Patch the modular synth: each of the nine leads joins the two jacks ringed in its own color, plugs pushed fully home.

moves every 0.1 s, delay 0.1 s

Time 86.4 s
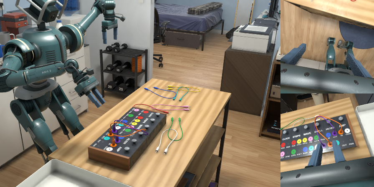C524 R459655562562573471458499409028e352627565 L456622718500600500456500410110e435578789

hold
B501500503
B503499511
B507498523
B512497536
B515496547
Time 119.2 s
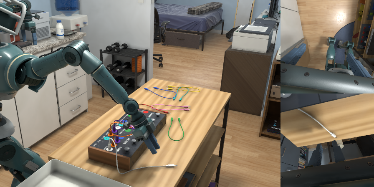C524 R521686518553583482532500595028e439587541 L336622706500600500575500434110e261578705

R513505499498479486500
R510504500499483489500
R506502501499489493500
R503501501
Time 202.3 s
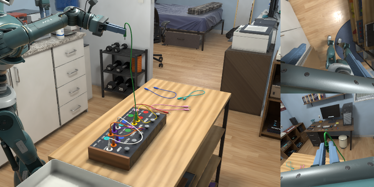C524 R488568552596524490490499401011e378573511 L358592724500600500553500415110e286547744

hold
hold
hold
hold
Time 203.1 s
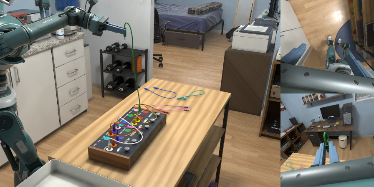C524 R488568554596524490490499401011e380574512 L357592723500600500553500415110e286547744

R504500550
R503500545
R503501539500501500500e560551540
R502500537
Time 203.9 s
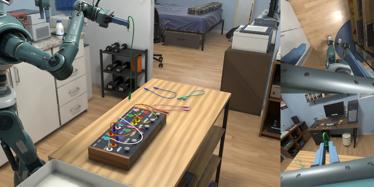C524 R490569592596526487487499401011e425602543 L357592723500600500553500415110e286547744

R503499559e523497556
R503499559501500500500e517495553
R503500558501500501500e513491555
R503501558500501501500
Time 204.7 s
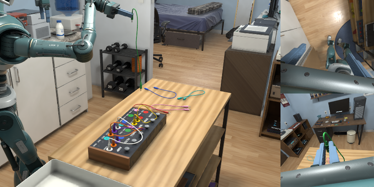C524 R493569642595529485484499401011e437598591 L358592724500600500553500415110e286547744

R503500558500500500500
R504501557500500500500
R503506551500500501500
R502513542501500501500
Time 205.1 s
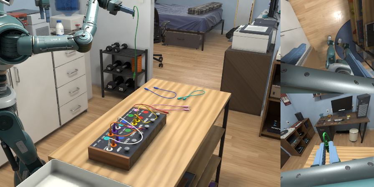C524 R495569666594530484483500401011e433593613 L358592724500600500553500415110e286547744

R502524528501500502500
R502535516501500502500
R502543506501500502500
R501547502500500503500
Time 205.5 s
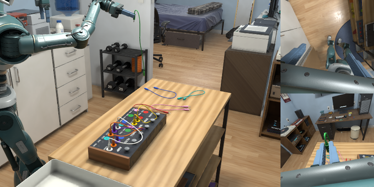C524 R495578679593532484483500401011e428594623 L357592724500600500553500415110e286547744

R500547500500501503500e500524494
R500547500501501503500e500522493
R500547500
R500548499500500503500
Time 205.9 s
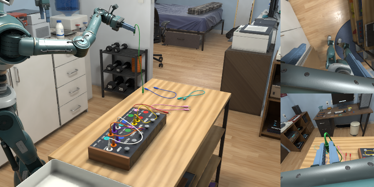C524 R495598680592535483482500402011e428604621 L358592724500600500553500415110e286547744

R500546498500500503500
R500545496501500503500
R500542487501501503500
R500538475501501503500
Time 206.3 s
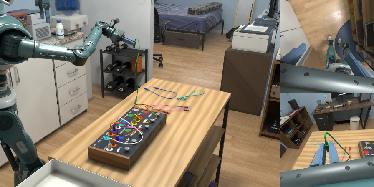C524 R495618679591539483482500402011e426615618 L358592724500600500553500415110e286547744

R500533460501501504500e506522459
R500529448501500505500e507520448
R500527442501501505500e504519443
R499526440501501505500e500517443
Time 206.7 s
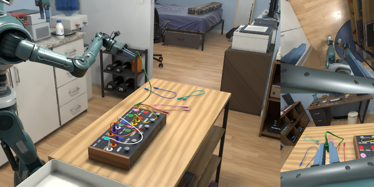C524 R495632664588544484481500402011e428625602 L358592724500600500553500415110e286547744

R499525439500501505500e496513442
R500525439500501505500e493509442
R500525439501501505500e490505442
R500525440501501505500e487501443
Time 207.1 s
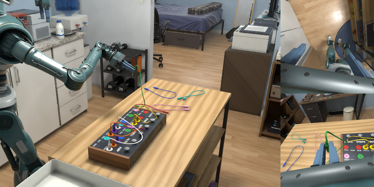C524 R495643638585551483480500402011e427631577 L358592724500600500553500415110e286547744

R499525440501501505500e484496444
R499525440501501505500e482491447
R499525445501501505500e482488453
R500526451501501504500e483486460
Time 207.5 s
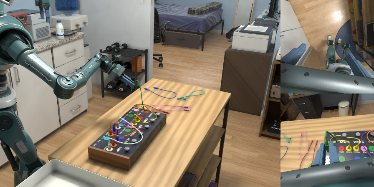C524 R495654612581557483479500402011e420629553 L358592724500600500553500415110e286547744

R500528467501501503500
R499530484500501503500
R499530503
R499529513
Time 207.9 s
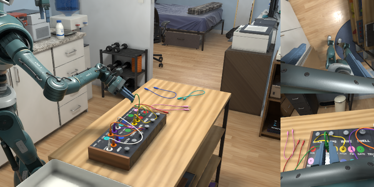C524 R494665597577561483478500402011e415626542 L357592723500600500553500415110e286547744

R499524516
R499518513
R500510508
hold
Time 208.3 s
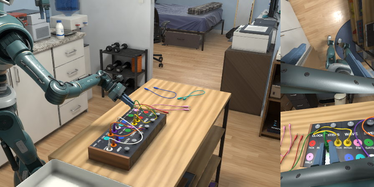C524 R494676603577561483478500402011e415633548 L358592724500600500553500415110e286547744

hold
hold
R499504501498500492500
R497507502497500485500
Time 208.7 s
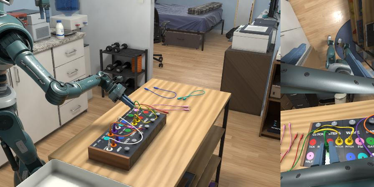C524 R494677604578560482478500402011e415634549 L358592724500600500553500415110e286547744

R496509503496500482500
R497507503495500481500
R496508504495500481500e494514510
R495507504496500483500
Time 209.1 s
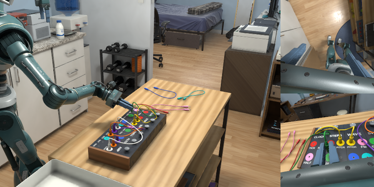C524 R493680605591537480478499402011e411639551 L358592724500600500553500415110e286547744

R497504503497500489500
R499501501499500496500
hold
hold
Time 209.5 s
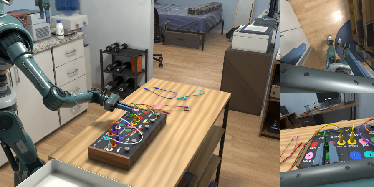C524 R491682606595524479478499402011e410643554 L358592724500600500553500415110e286547744

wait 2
R500501500
R501502501
R500504501
R500505500
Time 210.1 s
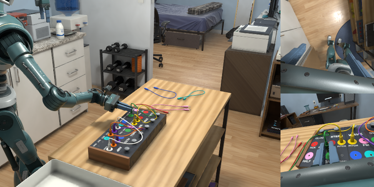C524 R492682606595524479478499402011e410643554 L358592724500600500553500415110e286547744

R500506500
R500507500
R500509500
R500512500500500502500
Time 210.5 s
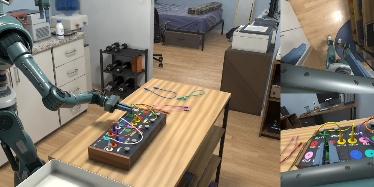C524 R491683606595522479478499402011e409644555 L357592724500600500553500415110e286547744

R500515500
R500517500500499504500
R500519500501499506500
R499521500
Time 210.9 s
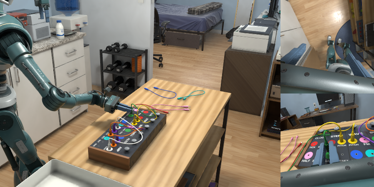C524 R492684606595521478478499402011e409644556 L357592724500600500553500415110e286547744

R498522500
R497523500501499506500
R497523501
R496522501500500507500
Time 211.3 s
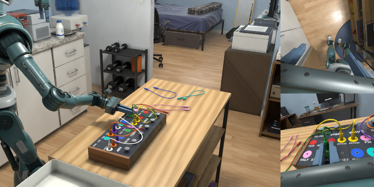C524 R493686606595523479478500402012e409645556 L357592724500600500553500415110e286547744

R496522501
R496521500501499506500
R497520500
R497520500
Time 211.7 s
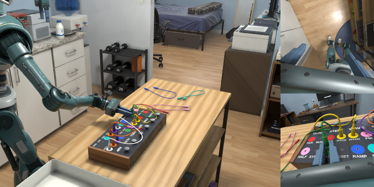C524 R492689606595525479478499402011e409646557 L357592724500600500553500415110e286547744

R497522501501500506500
R502502500500500501500
hold
hold
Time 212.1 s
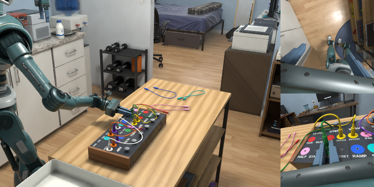C524 R493689606595524479478499402011e408646558 L357592724500600500553500415110e286547744

hold
hold
hold
R499498500
R498494500
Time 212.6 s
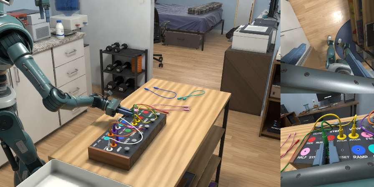C524 R493689606595524479478499402011e408646557 L357592724500600500553500415110e286547744

R497489500
R495487501500500502500
R490489503501500506500
R484493504503500510500
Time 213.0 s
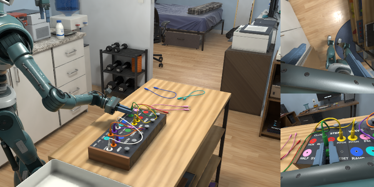C524 R491685606594526479478499402011e409645555 L358592724500600500553500415110e286547744

R477499505504500515500
R472502507505500520500
R469505508505500522500e502493493
R468507508505500523500
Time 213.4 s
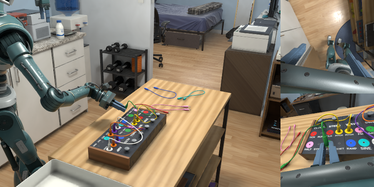C524 R482684608587546481479500402011e408643551 L358592724500600500553500415110e286547744

R471512508505500522500
R475517507505500522500
R479523506505500520500
R484527504504500518500
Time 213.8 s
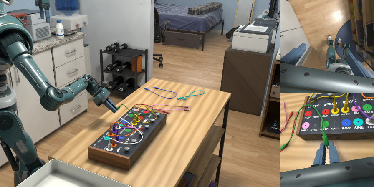C524 R470689612567573485478500402011e409641550 L357592724500600500553500415110e286547744

R488528503503500515500
R491525502503500511500
R494520502502500507500
R497516500
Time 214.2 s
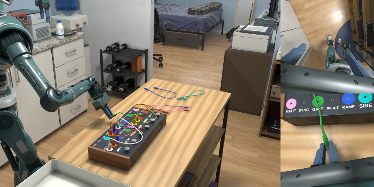C524 R464700613550586489479500402011e407643551 L358592724500600500553500415110e286547744

R499511500
R500508500
hold
R500501500500500501517
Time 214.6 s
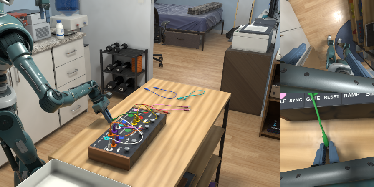C524 R464705613547588489478500402011e407645552 L358592724500600500553500415110e286547744

hold
hold
R500500500
R500499500
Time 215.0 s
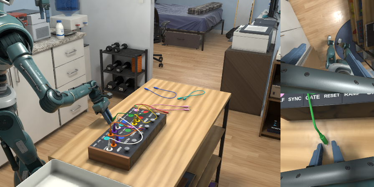C524 R464705613546588489478500402028e407645552 L358592724500600500553500415110e286547744

R500495500
R500489500501500501500
R500485500502500506500e508491497
R499484500502500511500
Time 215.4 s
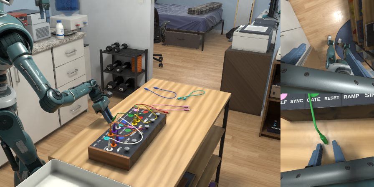C524 R464703613546588490478500402028e407644551 L358592724500600500553500415110e286547744

R499484500504500518500
R498485501505500524500
R499484501506500526500
R498485501506500526500
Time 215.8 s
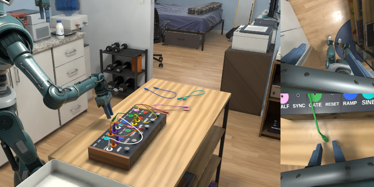C524 R463697613523597494478500402028e412640552 L357592724500600500553500415110e286547744

R497487501505500521500
R498490501504499516500
R499495501502499509500
R500498500501500503500
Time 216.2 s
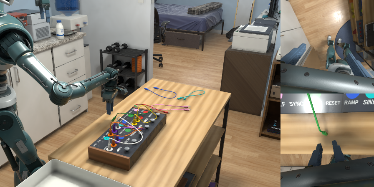C524 R462691613492600502478500402028e416637557 L358592724500600500553500415110e286547744

hold
hold
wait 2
R500501500
R500501499
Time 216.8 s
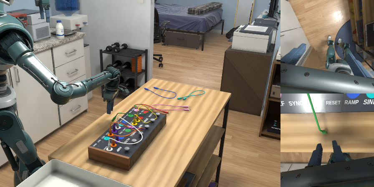C524 R462691613490599503478500402028e417637557 L358592724500600500553500415110e286547744

hold
hold
hold
R500486500
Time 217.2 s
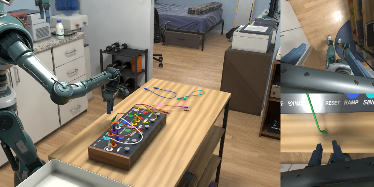C524 R462691613490599503478500402028e417637557 L358592724500600500553500415110e286547744

R500470500
R500457500
R500453500e512480495
R500451500e516470492
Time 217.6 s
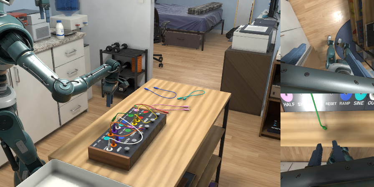C524 R462677613490599503478501402028e418634556 L357592724500600500553500415110e286547744

R500453499499500500500e516465491
R500462499e512470493
R500473500e508479496
R499485500e504489498
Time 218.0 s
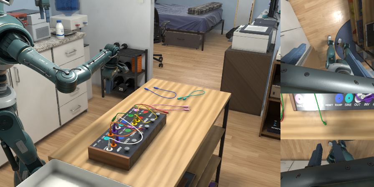C524 R462660613490600502478500402028e425621553 L357592724500600500553500415110e286547744

hold
hold
hold
B501501499
B503503497
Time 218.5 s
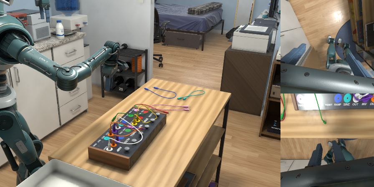C524 R462657613490599502478500402028e426619552 L358592724500600500553500415110e286547744

B506507494
B509510491
B512514488
B515517484
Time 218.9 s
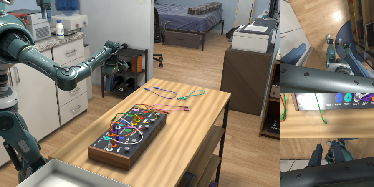C524 R463657614490599502476500403028e425619554 L360592726500600500551500414110e288547748

B518520481
B521523479
B523526476
B526529473
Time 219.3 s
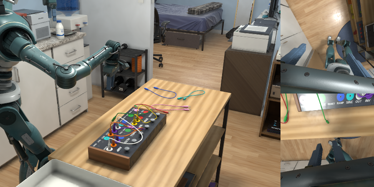C524 R464657617490599503471500404028e423619559 L367592735500600500547500412110e297547760

B528531472
B530533470
B531534468
B533536466
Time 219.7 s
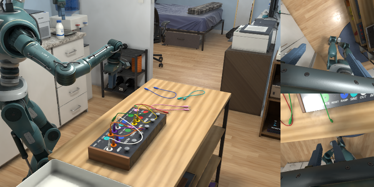C524 R466657623490599504464500407028e421619568 L379592748500600500539500408110e312547779

B534537465
B535538465
B535538465
B536539463
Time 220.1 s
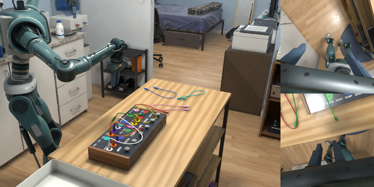C524 R469657629491599505454500411028e418619579 L396592762500600500530500405110e332547800

B536539463
B536538464
B535538465
B534537466
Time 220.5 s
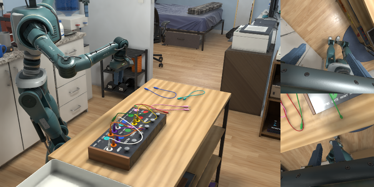C524 R473657634491599506445500417028e418619590 L414592775500600500519500402110e355547819

B532535467
B531534468
B529532470
R500500499 B528530472
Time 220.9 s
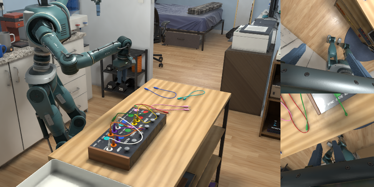C524 R478657639492599506437500422028e418619601 L433592785500600500510500400110e378547835

B525527474
B523525477
B520522480
B517519483
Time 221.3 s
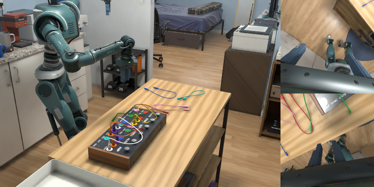C524 R482657643493599507431500428028e419619609 L449592791500600500502500400110e398547846

B514516485
B511513488
B508509491
B505506495
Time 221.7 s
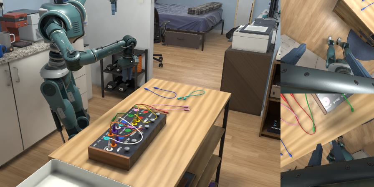C524 R484657645493599507428500431028e420619614 L458592795500600500497500400110e409547851

hold
hold
hold
hold
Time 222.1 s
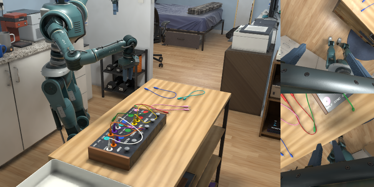C524 R485657645493599507427500431028e420619615 L459592795500600500496500400110e412547852

hold
hold
hold
hold
R494503490498492498500
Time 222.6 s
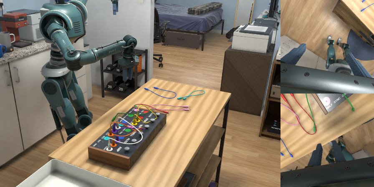C524 R485657645493599507427500431028e420619615 L459592795500600500496500400110e412547852

R488506478496484495500
R483508469495478493500
R481509466495475492500
R480511464495473491500
